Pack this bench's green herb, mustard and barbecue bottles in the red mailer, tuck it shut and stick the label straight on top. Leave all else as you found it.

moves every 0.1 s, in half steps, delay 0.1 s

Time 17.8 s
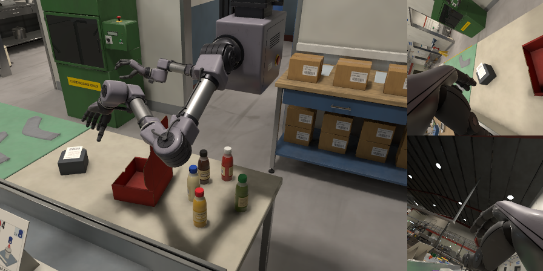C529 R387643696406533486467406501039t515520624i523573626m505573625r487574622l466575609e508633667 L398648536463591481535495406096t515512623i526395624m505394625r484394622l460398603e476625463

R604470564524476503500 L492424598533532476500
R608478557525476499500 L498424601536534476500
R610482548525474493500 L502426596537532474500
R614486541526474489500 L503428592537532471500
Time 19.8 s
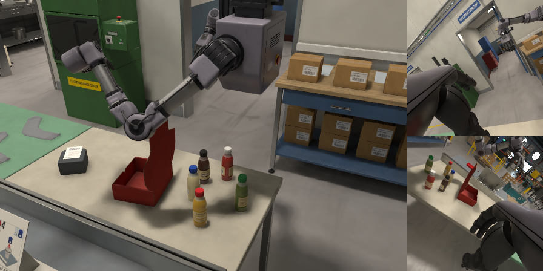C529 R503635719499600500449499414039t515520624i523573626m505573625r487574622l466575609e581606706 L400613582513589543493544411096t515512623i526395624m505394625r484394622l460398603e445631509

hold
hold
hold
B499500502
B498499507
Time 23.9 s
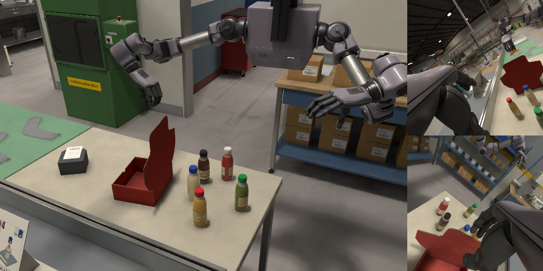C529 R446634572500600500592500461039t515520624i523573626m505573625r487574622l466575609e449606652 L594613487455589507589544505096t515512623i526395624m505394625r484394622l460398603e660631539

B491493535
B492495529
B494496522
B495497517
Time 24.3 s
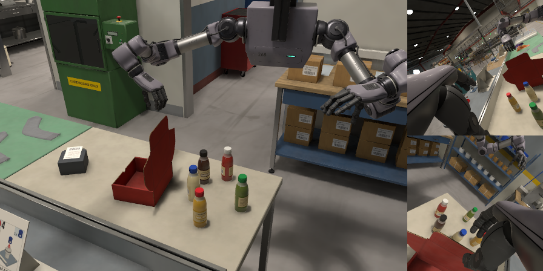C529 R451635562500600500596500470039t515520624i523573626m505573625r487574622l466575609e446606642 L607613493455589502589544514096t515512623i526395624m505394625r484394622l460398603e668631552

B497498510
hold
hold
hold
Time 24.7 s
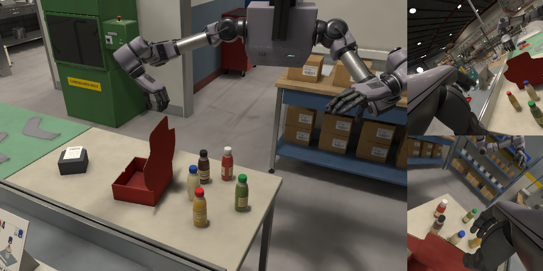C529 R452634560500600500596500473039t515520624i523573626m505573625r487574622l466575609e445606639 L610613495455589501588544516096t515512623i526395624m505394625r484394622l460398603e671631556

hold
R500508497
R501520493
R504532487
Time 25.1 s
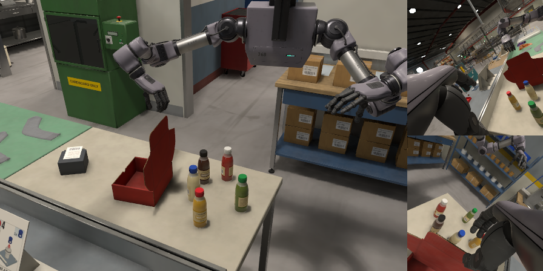C529 R452636560500600500596500473039t515520624i523573626m505573625r487574622l466575609e446606639 L610613495455589501588544516096t515512623i526395624m505394625r484394622l460398603e670631556

R503538484500498500500
R504534487
R504524490
R501512496
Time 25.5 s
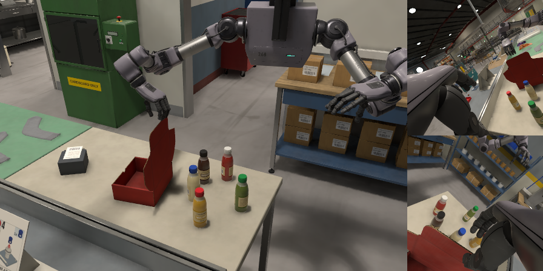C529 R453643557500600500596500474039t515520624i523573626m505573625r487574622l466575609e449614635 L610613495455589501588544516096t515512623i526395624m505394625r484394622l460398603e670631556

R500504497
hold
hold
R501514501t500501500i500498500m500498500r500498500l500498500
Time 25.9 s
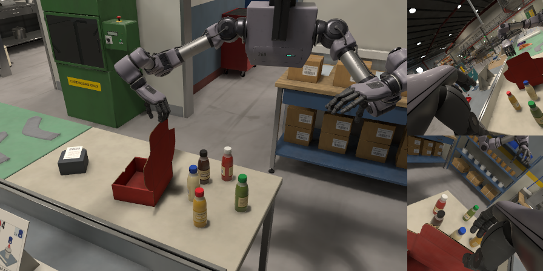C529 R453644556500600500596500474039t515520624i523573626m505573625r487574622l466575609e450616634 L610613495455589501588544516096t515512623i526395624m505394625r484394622l460398603e670631556

R503528500t500504500i499494500m500495500r500495500l501495500
R503542500m500495500r500495500l501495500
R503550500t500504501i499494500m500495500r500495500l501495500
R501546501t500503501i499494500m500495500r500495500l501495500
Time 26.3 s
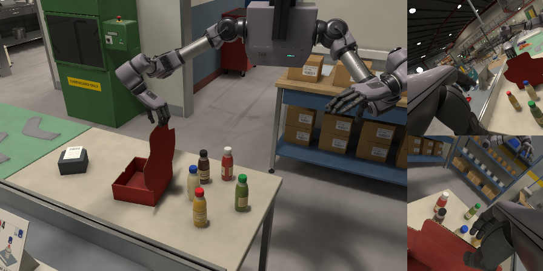C529 R453651556500600500596500474030t515523624i522568626m505569625r487569622l467570609e451618634 L610613495455589501588544516096t515512623i526395624m505394625r484394622l460398603e671631556

R500534500t500504500i499494500m500495500r500495500l501495500
R500518500t500506500i499494500m500495500r500495500l501495500
R500506500t500506500i499494500m500495500r500495500l501495500
Rt500505500i499494500m500495500r500495500l501495500
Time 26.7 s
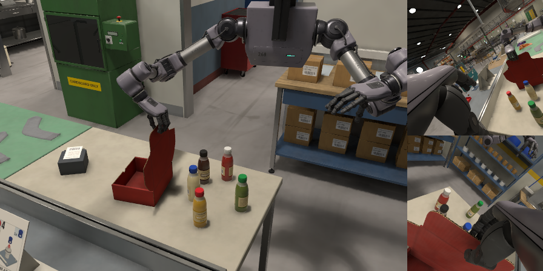C529 R454657556500600500596500474019t515528625i522561626m505563625r488564622l468564609e453622635 L610613495455589501588544516096t515512623i526395624m505394625r484394622l460398603e671631556

Rt500505500i499493500m500495500r500494500l501495500
Rt500506500i499493500m500495500r500494500l501495500
Rt500506500i499494500m500495500r501494500l501495500
Rt500506500m500494500r501494500l501495500
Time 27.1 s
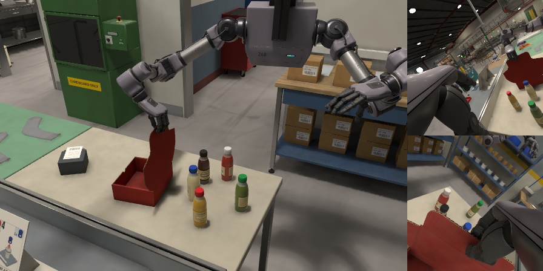C529 R454657556500600500596500474006t515535625i521554626m505557626r488557622l470558609e453622635 L610613495455589501588544516096t515512623i526395624m505394625r484394622l460398603e670631556

Rt500506500m500494500r500495500l501495500
Rt501508497i499494498m500499499r500494500l501494500
Rt502521491i499487495m500497497r500494499l501494500
Rt504532483i498481491m500494495r500494497
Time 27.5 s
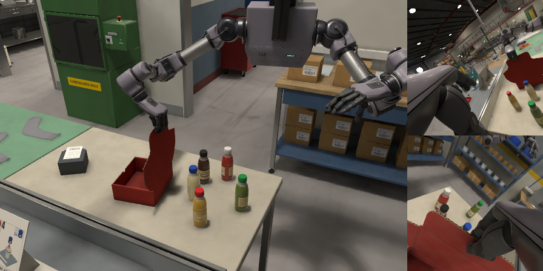C529 R454657556500600500596500474000t515537625i521551626m505552625r489551623l471552610e453622635 L610613495455589501588544516096t515512623i526395624m505394625r484394622l460398603e670631556

R498500496500504500500t505535482i498480491m500493496r501493497
R497500489500508500500i498479490l500497499
R493498481500512500500i498478489r500495498l500498499
R490498472500518500500l500498499
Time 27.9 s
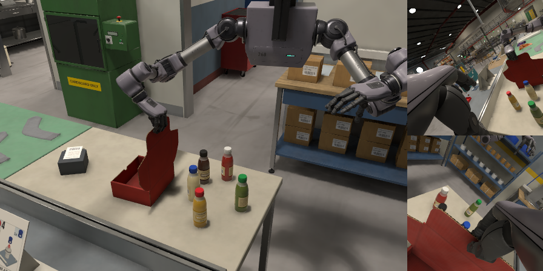C529 R453657555500600500595500470000t515539624i521551626m505551624r489549622l472548609e454623634 L610613495455589501588544516096t515512623i526395624m505394625r484394622l460398603e670631556

R484498464500526500500r500495498l499499500
R479498454500534500500
R475498453499536501500
R471498452499536501500
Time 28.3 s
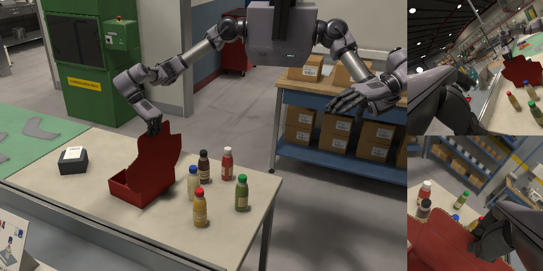C529 R449657547501600500587500451000t515539624i521551626m505551624r489549622l472548609e456625629 L610613495455589501588544516096t515512623i526395624m505394625r484394622l460398603e670631556

R468500455499538501500i498477489l499499500
R465500455499538501500l499500500
R461500459501538501500l499499500
R458498462500538500500l498499499
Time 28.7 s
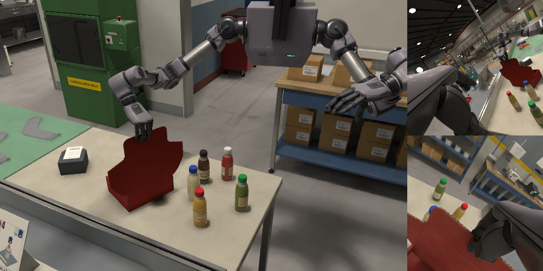C529 R442657537501600500570500429000t515539624i521551626m505551624r489549622l472548609e458627622 L610613495455589501588544516096t515512623i526395624m505394625r484394622l460398603e670631556

R456498465499536501500m500495498r500495497l498499499
R453500468500538503500l498500500
R452500470500538503500l498501500
R449500476499538501500l500499500
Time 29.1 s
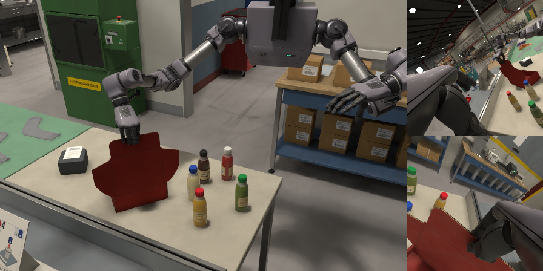C529 R432657530501600501548500412000t515539624i521551626m505551624r489549622l472548609e460627616 L610613495455589501588544516096t515512623i526395624m505394625r484394622l460398603e670631556

R447498479499538501500
R445498483500538503500
R445500486500536503500
R444500490499536501500
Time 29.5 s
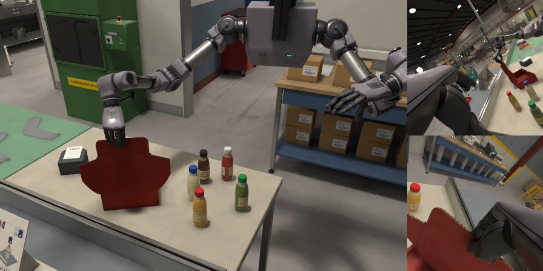C529 R421657526501600500521500402000t515539624i521551626m505551624r489549622l472547609e461625612 L610613495455589501588544516096t515512623i526395624m505394625r484394622l460398603e670631556

R443498494499538501500
R443498497500538503500
R445500501500538503500
R445500504500538503500
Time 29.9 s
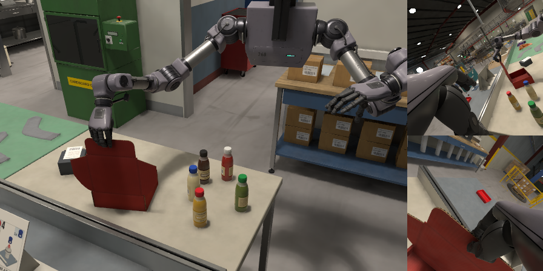C529 R409657525501600500494500400000t515539624i521551626m505551624r489549622l472547609e461623608 L610613495455589501588544516096t515512623i526395624m505394625r484394622l460398603e671631556

R445500510501538501500
R448498512500536500500
R450498517499538501500
R453500519500538503500
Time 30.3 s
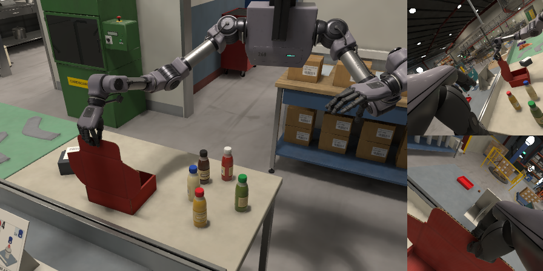C529 R398657527501600500467500406000t515539624i521551626m505551624r489549622l472547609e460622606 L610613495455589501588544516096t515512623i526395624m505394625r484394622l460398603e671631556

R457500521501538501500
R461498519501536501500
R466500520500538503500
R471500523500538503500
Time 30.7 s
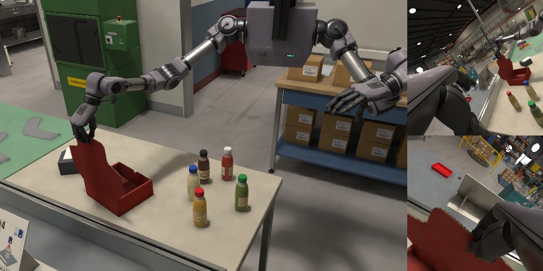C529 R388657531501600500441500419000t515539624i521551626m505551624r489549622l472547609e460621606 L610613495455589501588544516096t515512623i526395624m505394625r484394622l460398603e671631556

R474500523500536500500
R476498524500536500500
R479498524501538501500
R483502525501538501500
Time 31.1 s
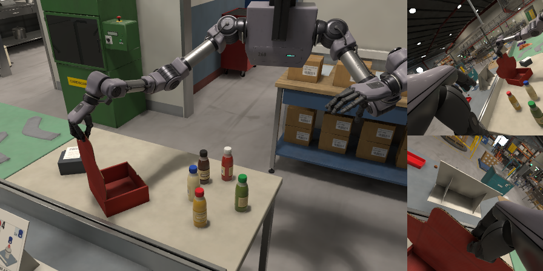C529 R383657537500600500421500438000t515539624i521551626m505551624r489549622l472547609e460622607 L610613495455589501588544516096t515512623i526395624m505394625r484394622l460398603e671631556

R483500525500536500500
R484500526500536500500
R487500526501536501500
R493500526501534501500
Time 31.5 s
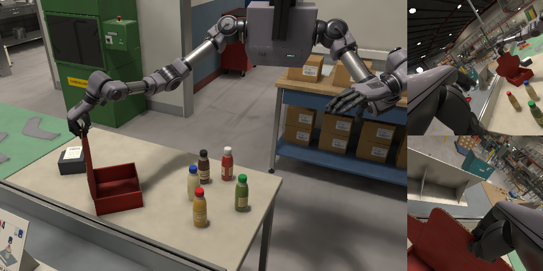C529 R379657542500600499407500463000t515539624i521551626m505551624r489549621l472547609e461623608 L610613495455589501588544516096t515512623i526395624m505394625r484394622l460398603e671631556

R493500523500530500500
R494500519500524500500
R496500513501516499500m500496498r500496498l500498499
R499500507501508499500
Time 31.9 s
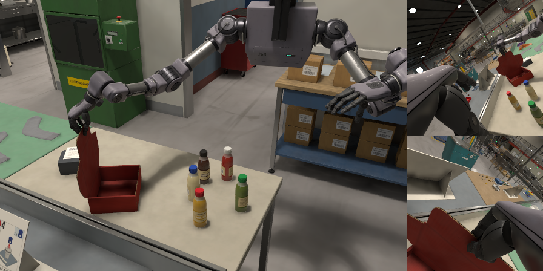C529 R378657547500600499402500482000t515539624i521551626m505551624r489549622l472547609e461624608 L610613495455589501588544516096t515512623i526395624m505394625r484394622l460398603e670631556

R497498503501504501500
Rl499500500
hold
hold
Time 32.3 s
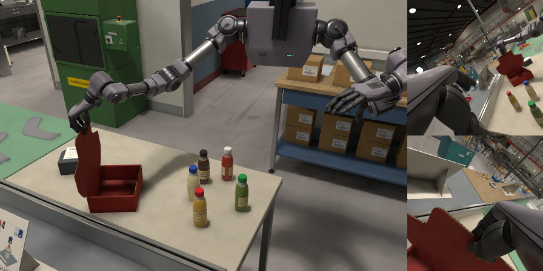C529 R378657547500600500401500485000t515539624i521551626m505551624r489549622l472547609e461623607 L610613495455589501588544516096t515512623i526395624m505394625r484394622l460398603e670631556

R501498499t502518493i499488495m500498499r500498499
R501496499t500499500i500501500m500499500r500499500
R500496500m500501500r500501500
R499490501l500501500
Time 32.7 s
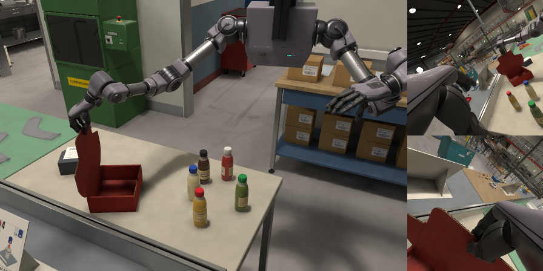C529 R378656547500600500401500485000t515537624i521552626m505551624r489549622l472547609e461623607 L610613495455589501588544516096t515512623i526395624m505394625r484394622l460398603e670631556

R500472500t500500499i500501500m500502500r500501500l500502500
R500454500i500501500r500502500
R500446500t500496500i500505500m500505500r500505500l499504500
R500450500t500492500i501512499m500509500r499510500l497512501
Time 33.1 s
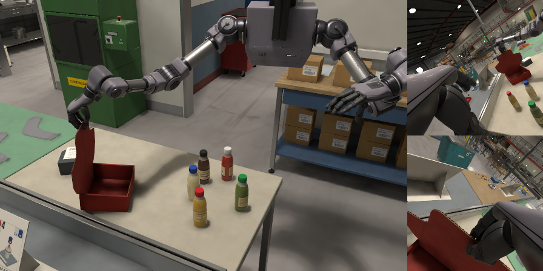C529 R378649547499600500401499485003t515536624i521554626m505553624r489551622l472549609e460622607 L610613495455589501588544516096t515512623i526395624m505394625r484394622l460398603e671631556

R500472500t500490501i501513499m500512501r499515501l497516501
R500490500t500489500i501513499m500513501r499510499
Rt500489500i501510500m500512501r499510499l497512500
Rt500489500i501510500m500512500r499509500l498510500
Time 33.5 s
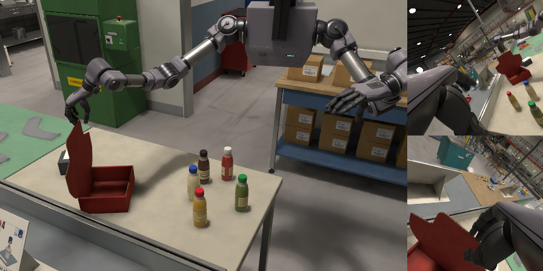C529 R378644547500600500401500485028t515525624i522568625m505567625r488564622l468564610e459620606 L610613495455589501588544516096t515512623i526395624m505394625r484394622l460398603e670631556

Rt500489500i501510500m500512500r499512501l497512500
Rt500489500i501511500m500512500r499513501l498511500
Rt500491500i501508500r499512500l498511500
Rt500496500l498508500
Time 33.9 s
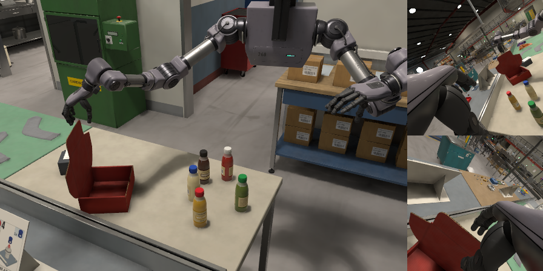C529 R378644547500600500401500485055t515512624i524581625m505581625r486579622l465579610e459620606 L610613495455589501588544516096t515512623i526395624m505394625r484394622l460398603e671631556

Ri500502500
Rm500501500
R506498497499496499500
R515496492499490499500
